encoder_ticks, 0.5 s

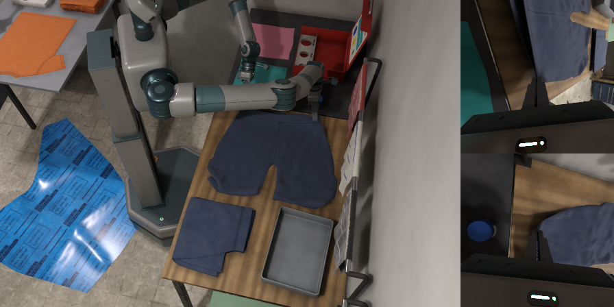R joints 89 11 -119 65 89 -73 82, 738 -143 867, 8 -26 -96, -45 -87 20, 3. L joints 84 32 -117 114 101 -35 42, 432 6 866, -25 -55 -80, -34 -72 61, 2. Torso joints 766. Base. Camera 129 -1249 2436, 10 53 -84, 98 -21 -2
3065,2178,699,2790,3057,1218,2986,3,3003,2417,715,3343,3198,1654,2524,2,766,0,0,2048

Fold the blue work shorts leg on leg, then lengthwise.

3062,2172,698,2785,3050,1221,2990,5,2999,2420,717,3337,3204,1650,2511,0,766,0,0,2048
